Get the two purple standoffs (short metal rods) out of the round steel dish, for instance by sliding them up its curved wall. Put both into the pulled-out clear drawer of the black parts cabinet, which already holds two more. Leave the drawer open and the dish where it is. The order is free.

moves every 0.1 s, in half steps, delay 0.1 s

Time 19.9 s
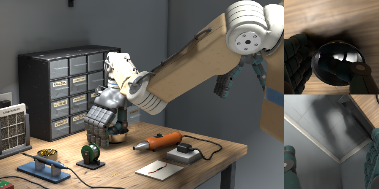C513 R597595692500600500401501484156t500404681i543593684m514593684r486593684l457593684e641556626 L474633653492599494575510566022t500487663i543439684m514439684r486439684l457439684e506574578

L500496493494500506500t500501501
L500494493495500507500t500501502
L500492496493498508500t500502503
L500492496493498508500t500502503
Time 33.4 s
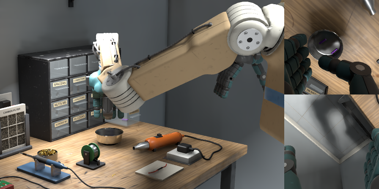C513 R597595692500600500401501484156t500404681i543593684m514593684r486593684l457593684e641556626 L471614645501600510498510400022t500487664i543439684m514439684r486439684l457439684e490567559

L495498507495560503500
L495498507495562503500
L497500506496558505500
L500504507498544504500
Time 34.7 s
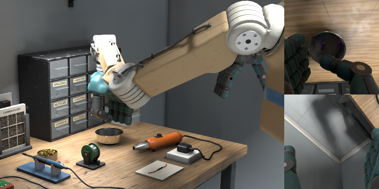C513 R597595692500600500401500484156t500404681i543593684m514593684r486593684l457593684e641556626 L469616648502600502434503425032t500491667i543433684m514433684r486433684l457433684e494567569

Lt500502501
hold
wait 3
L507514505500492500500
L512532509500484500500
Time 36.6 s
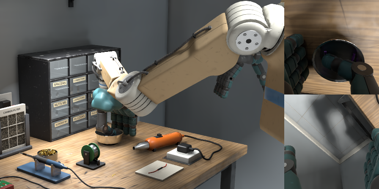C513 R597595692500600500401500484156t500404681i543593684m514593684r486593684l457593684e641556626 L474631654508599510440512421036t500493669i543432684m514432684r486432684l457432684e498573569

L511496507507500496500
L508496502
L504496500
hold
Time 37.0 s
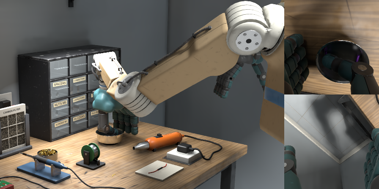C513 R597595692500600500401501484156t500404681i543593684m514593684r486593684l457593684e641556626 L475631655510599513441517421036t500494669i543432684m514432684r486432684l457432684e498573568

L498492492493500504500
L495490487487500510500
L497490490491500508500
hold
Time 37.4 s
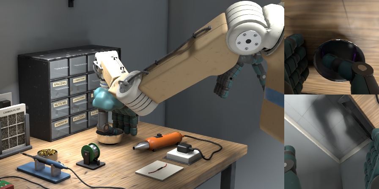C513 R597595692500600500401501484156t500404681i543593684m514593684r486593684l457593684e641556626 L474630654506600507440510421036t500494669i543432684m514432684r486432684l457432684e499573570

hold
hold
L502496496t500494495i500508500m500508500r500508500l500508500
hold
hold
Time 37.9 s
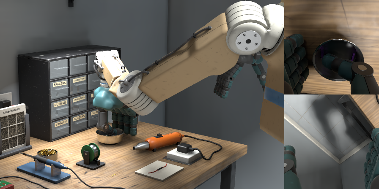C513 R597595692500600500401501484156t500404681i543593684m514593684r486593684l457593684e641556626 L474630654506600507440509421034t500493668i543433684m514433684r486433684l457433684e499573571

hold
hold
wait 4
L499502494496500505500
L496508493492500509500
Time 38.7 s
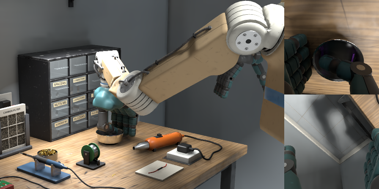C513 R597595692500600500401501484156t500404681i543593684m514593684r486593684l457593684e641556626 L474630654505600507440509421023t500488664i543439684m514439684r486439684l457439684e500573571

L500508496492500507500
L502504496
L502500496t500499500
hold
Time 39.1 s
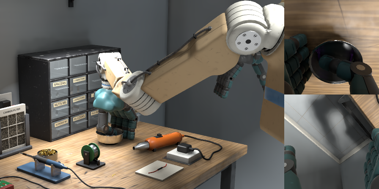C513 R597595692500600500401500484156t500404681i543593684m514593684r486593684l457593684e641556626 L473632653502600502440503420023t500488664i543439684m514439684r486439684l457439684e501573573

Li500501500m500501500r500501500l500501500
Lt500499501
hold
L504498500502500499500t500501502
L506498503505500497500t500502502i500502500m500502500r500502500l500502500
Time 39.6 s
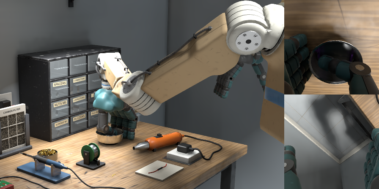C513 R597595692500600500401500484156t500404681i543593684m514593684r486593684l457593684e641556626 L473632653502600503440504420021t500486664i543440684m514440684r486440684l457440684e501573573

L506500503507500496500t500503502i500501500m500501500r500501500l500501500
L505502501t500504502i500499500m500499500r500499500l500499500
L507502500503500498500t500505502i500499500m500499500r500499500l500499500
L507502500
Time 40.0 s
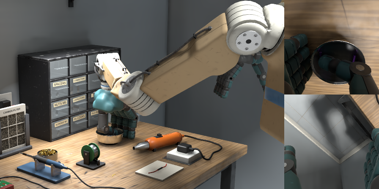C513 R597595692500600500401500484156t500404681i543593684m514593684r486593684l457593684e641556626 L474632654505600506440508420022t500487664i543440684m514440684r486440684l457440684e500573572

L504502500503500498500t500504501
L505502501503500498500t500503501
L506500499505500497500t500501501
L506498499507500496500t500499502
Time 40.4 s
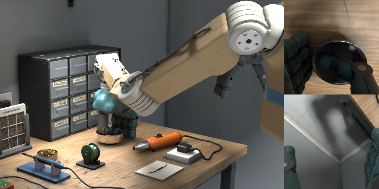C513 R597595692500600500401500484156t500404681i543593684m514593684r486593684l457593684e641556626 L475633655506599509440511421024t500490664i543440684m514440684r486440684l457440684e500573571

L504496500507500496500t500497502
L504494500508500493500t500495501
L505494501509500492500t500494500
L505494501510500494500t500494498
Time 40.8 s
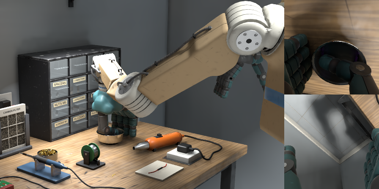C513 R597595692500600500401500484156t500404681i543593684m514593684r486593684l457593684e641556626 L475632655511598514441518422022t500488666i543440684m514440684r486440684l457440684e498573568

L505490501510500494500t500496496
L505488501509500492500t500497495
L504488500509500492500
L504486500510500494500t500498497
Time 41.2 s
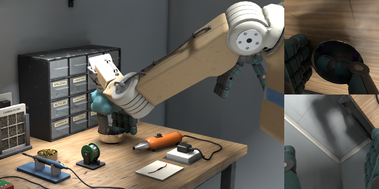C513 R597595692500600500401500484156t500404681i543593684m514593684r486593684l457593684e641556626 L475631656516597520442526423019t500484664i543440684m514440684r486440684l457440684e496573565

L505484501507500496500t500498498
L505484501503500498500t500498498
L505484501502500499500t500498498
L505484501
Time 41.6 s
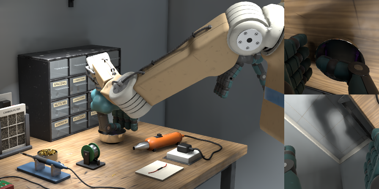C513 R597595692500600500401500484156t500404681i543593684m514593684r486593684l457593684e641556626 L476629657519595525442531424017t500483661i543440684m514440684r486440684l457440684e495572563

L504486502
L505488501
L505490501
L506490503
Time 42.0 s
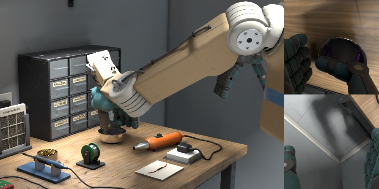C513 R597595692500600500401501484156t500404681i543593684m514593684r486593684l457593684e641556626 L477627658519595525442531424016t500482660i543440684m514440684r486440684l457440684e494572563

L505492501
L504494500
hold
hold
hold
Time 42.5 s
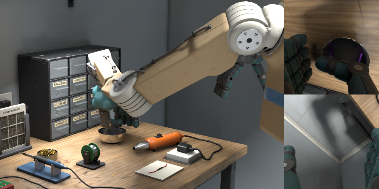C513 R597595692500600500401501484156t500404681i543593684m514593684r486593684l457593684e641556626 L477626658519595525442531424016t500482660i543440684m514440684r486440684l457440684e495572564

Lt500504503
Lt500505503
Lt500505503
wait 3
Lt500501501
hold
hold
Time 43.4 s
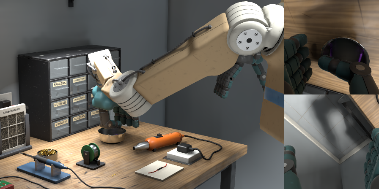C513 R597595692500600500401500484156t500404681i543593684m514593684r486593684l457593684e641556626 L477626658519595525442531424021t500487664i543440684m514440684r486440684l457440684e495572564

L498494492492502507500
L493492488484504512500
L494496490480502517500
L496504489478500518500
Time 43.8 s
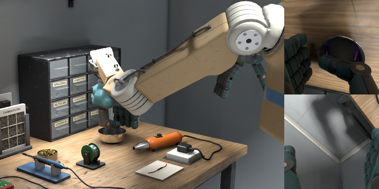C513 R597595692500600500401501484156t500404681i543593684m514593684r486593684l457593684e641556626 L476626657512598515439519423021t500487664i543440684m514440684r486440684l457440684e497571568

L498510489480500517500
L500512493485500514500
L502516496491500508500
L503514498
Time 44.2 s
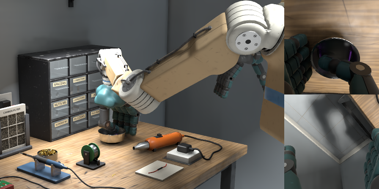C513 R597595692500600500401501484156t500404681i543593684m514593684r486593684l457593684e641556626 L475629655503600504438505422021t500487664i543440684m514440684r486440684l457440684e501572574

L503510498
L504504500
L505500501
L505498501502500499500
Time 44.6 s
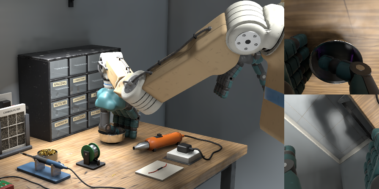C513 R597595692500600500401501484156t500404681i543593684m514593684r486593684l457593684e641556626 L475632656503600503438504422021t500487664i543440684m514440684r486440684l457440684e502573575

L505498501503500498500
L504500500503500498500
L504500500503500498500t500501501
L505500501503500498500t500502501
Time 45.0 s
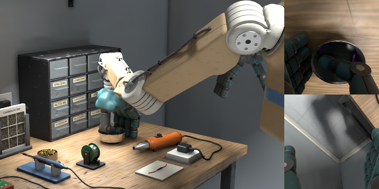C513 R597595692500600500401500484156t500404681i543593684m514593684r486593684l457593684e641556626 L476633656504600505438506422021t500487664i543440684m514440684r486440684l457440684e502573575

L505500501503500498500t500503502
L504500500503500498500
Lt500503502
L505500497t500502502
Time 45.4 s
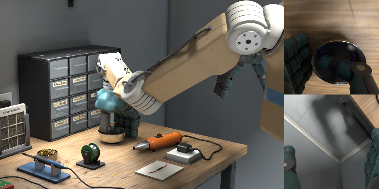C513 R597595692500600500401500484156t500404681i543593684m514593684r486593684l457593684e641556626 L476633657505600508438509422022t500488664i543440684m514440684r486440684l457440684e502573574

hold
Lt500501502
hold
Lt500500502
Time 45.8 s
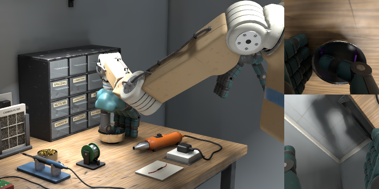C513 R597595692500600500401500484156t500404681i543593684m514593684r486593684l457593684e641556626 L476632657506600508438509422023t500488664i543440684m514440684r486440684l457440684e502573574

Lt500500502
Lt500500502
hold
Lt500501501
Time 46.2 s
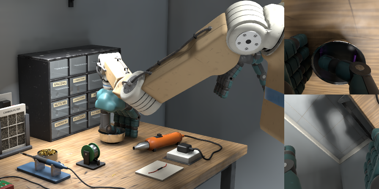C513 R597595692500600500401500484156t500404681i543593684m514593684r486593684l457593684e641556626 L476632657506600508438509422021t500487665i543440684m514440684r486440684l457440684e502573574

Lt500502501
Lt500503500
Lt500504500
Lt500504500
Lt500504501
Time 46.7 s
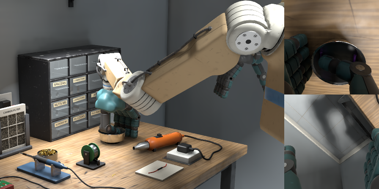C513 R597595692500600500401501484156t500404681i543593684m514593684r486593684l457593684e641556626 L476633657506600508438509422022t500488664i543440684m514440684r486440684l457440684e502573574

Lt500503502
Lt500502503
Lt500500504
Lt500498504
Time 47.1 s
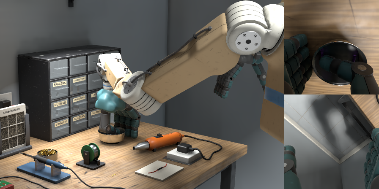C513 R597595692500600500401500484156t500404681i543593684m514593684r486593684l457593684e641556626 L476633657506600508438509422024t500489664i543440684m514440684r486440684l457440684e502573574

Lt500497504
Lt500497503
Lt500498502
Lt500501500
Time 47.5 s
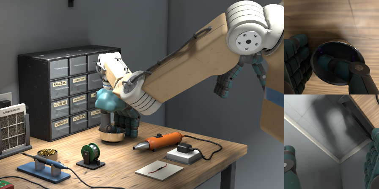C513 R597595692500600500401500484156t500404681i543593684m514593684r486593684l457593684e641556626 L476632657506600508438509422020t500486666i543440684m514440684r486440684l457440684e501573574

hold
hold
hold
L507500500503500498500t500501501
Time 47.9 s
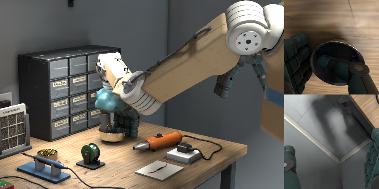C513 R597595692500600500401500484156t500404681i543593684m514593684r486593684l457593684e641556626 L476632657506600508438509422020t500485665i543440684m514440684r486440684l457440684e501573574

L507498500504500495500
L505496501506500494500
L506494503509500495500
L507494500510500494500
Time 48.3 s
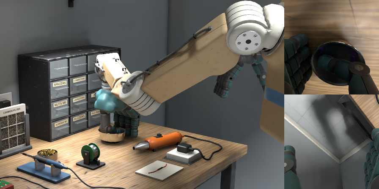C513 R597595692500600500401501484156t500404681i543593684m514593684r486593684l457593684e641556626 L476632657508599510438513422021t500486665i543440684m514440684r486440684l457440684e500573572

L507492500509500492500
L504490500509500492500
L503488501511500491500
L503488501511500491500
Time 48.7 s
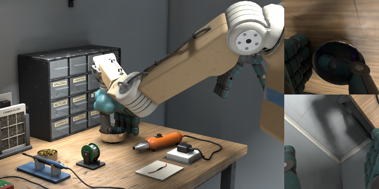C513 R597595692500600500401500484156t500404681i543593684m514593684r486593684l457593684e641556626 L477632658514598517439522424021t500487666i543440684m514440684r486440684l457440684e498573569

L504486500510500494500
L505484501509500495500t500501500
L505484501
L506486503
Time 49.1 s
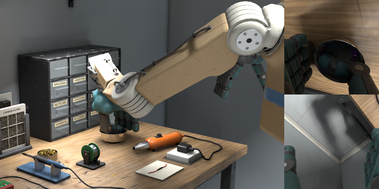C513 R597595692500600500401500484156t500404681i543593684m514593684r486593684l457593684e641556626 L477629659519595524441531426022t500487666i543440684m514440684r486440684l457440684e496572565

L506486503
L508488502
L507490500
L505490501
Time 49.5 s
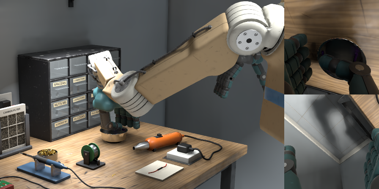C513 R597595692500600500401500484156t500404681i543593684m514593684r486593684l457593684e641556626 L478628660519595524441531426023t500488667i543440684m514440684r486440684l457440684e496572565

L505492501
L505494501
L505494501
Lt500501500
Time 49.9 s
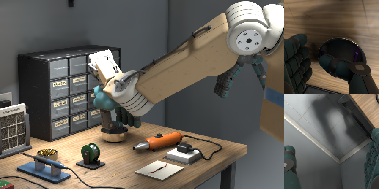C513 R597595692500600500401501484156t500404681i543593684m514593684r486593684l457593684e641556626 L479627660519595524441531426023t500488667i543440684m514440684r486440684l457440684e496572566

hold
hold
hold
hold
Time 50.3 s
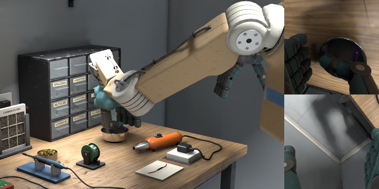C513 R597595692500600500401501484156t500404681i543593684m514593684r486593684l457593684e641556626 L479627661519595524441531426023t500489667i543440684m514440684r486440684l457440684e496572566

hold
hold
hold
L503496498503500498500
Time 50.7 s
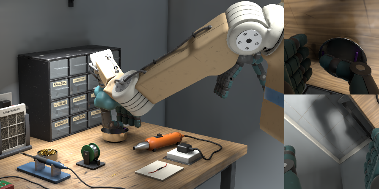C513 R597595692500600500401501484156t500404681i543593684m514593684r486593684l457593684e641556626 L479627661519595524441531426024t500489667i543440684m514440684r486440684l457440684e496572566

L503494498505500497500
L503494498505500497500
L502494499505500497500
hold
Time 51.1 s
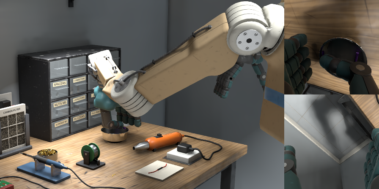C513 R597595692500600500401500484156t500404681i543593684m514593684r486593684l457593684e641556626 L479627661521594527441534427024t500489667i543440684m514440684r486440684l457440684e496572565

L502496496502498499500
hold
L501496497500500500500
L502494499
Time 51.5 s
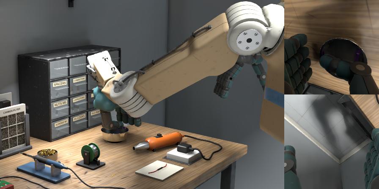C513 R597595692500600500401500484156t500404681i543593684m514593684r486593684l457593684e641556626 L479627661522593529442536427024t500489667i543440684m514440684r486440684l457440684e495572564

hold
hold
hold
hold
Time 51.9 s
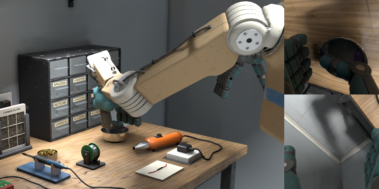C513 R597595692500600500401501484156t500404681i543593684m514593684r486593684l457593684e641556626 L479627661522593528442536427024t500489667i543440684m514440684r486440684l457440684e495572564

hold
hold
L504494500498500501500
L505494501
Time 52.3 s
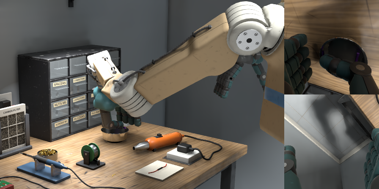C513 R597595692500600500401501484156t500404681i543593684m514593684r486593684l457593684e641556626 L479627661522593528442536427024t500489667i543440684m514440684r486440684l457440684e495572564

L505492501499500503500
L505494501499500503500
L505492501498500501500
hold
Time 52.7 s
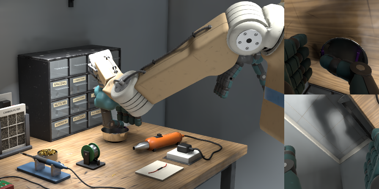C513 R597595692500600500401501484156t500404681i543593684m514593684r486593684l457593684e641556626 L480626662521594527442534426024t500490667i543440684m514440684r486440684l457440684e496572566

hold
L503496498
hold
hold
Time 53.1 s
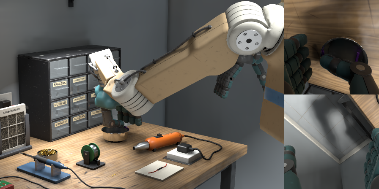C513 R597595692500600500401501484156t500404681i543593684m514593684r486593684l457593684e641556626 L480626662521594526442534426024t500490667i543440684m514440684r486440684l457440684e496572566

Lt500501500
hold
hold
L503494501
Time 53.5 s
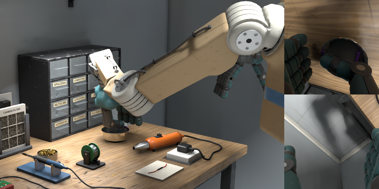C513 R597595692500600500401500484156t500404681i543593684m514593684r486593684l457593684e641556626 L480626662521594526442534426025t500490667i543440684m514440684r486440684l457440684e496572566

L503494501502500499500
L504494500
hold
L504494500502500499500
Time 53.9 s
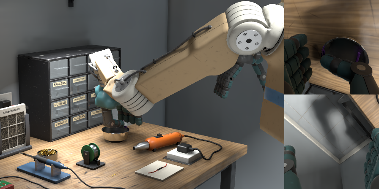C513 R597595692500600500401501484156t500404681i543593684m514593684r486593684l457593684e641556626 L480626662522594527442535426025t500491667i543440684m514440684r486440684l457440684e496572566

hold
hold
hold
hold
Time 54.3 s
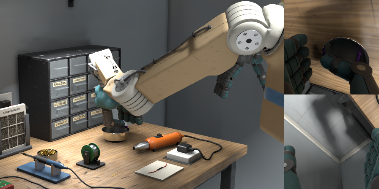C513 R597595692500600500401501484156t500404681i543593684m514593684r486593684l457593684e641556626 L480626663522594527442535427025t500491667i543440684m514440684r486440684l457440684e496572566

L503496498501504502500
L504496500501510502500
L505496501500512500500
L505496501500512500500
